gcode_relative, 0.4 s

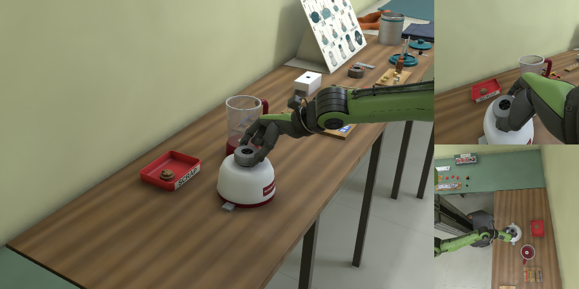R 446 -345 103, 53 37 -77, 58 -82 0, 34, tips 16 13 124, 15 81 125, 6 45 63, -11 43 55. Base. Camera 220 592 656, 27 -83 -48, -95 -30 0

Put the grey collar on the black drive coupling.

G91 G1 X1.1 Y-0.1 Z1.3 A-8.1 B11.7 C-1.2 S37.9
M100 (thumb) 0.0 -19.3 2.5
M100 (index) -1.8 21.3 2.6
